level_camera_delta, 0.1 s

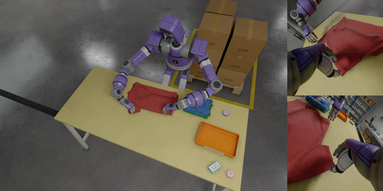R -192 1384 877, 0 100 0, 86 0 -51, 37, tips 15 21 124, 21 73 125, 4 72 125, -13 73 122. L 152 1384 846, 0 100 0, 92 0 -39, 37, tips 15 -21 125, 21 -72 126, 4 -73 126, -13 -73 121. Base. Camera 1432, -4 80 60, 100 5 0

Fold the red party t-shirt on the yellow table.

R500502500500500500499t500500500i500500500m500500500r500500500 L499502500500500500501t500500500i500500500m500500500r500500500 B500500500
